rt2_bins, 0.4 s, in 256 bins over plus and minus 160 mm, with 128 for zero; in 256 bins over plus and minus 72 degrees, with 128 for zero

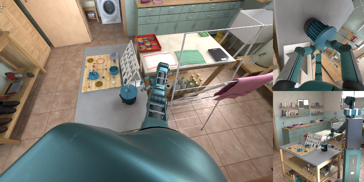R 511 263 196, -42 57 -71, -42 57 71, 29, tips 0 -8 152, 26 15 153, -26 15 153. Base. Head 34 57. Camera 88 39 887, 45 31 -84, 56 -83 0

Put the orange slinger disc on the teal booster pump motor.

0 128 128 95 128 128 128 205 128 128 128 128 128 128 128 128 128 128 128 128 128 128
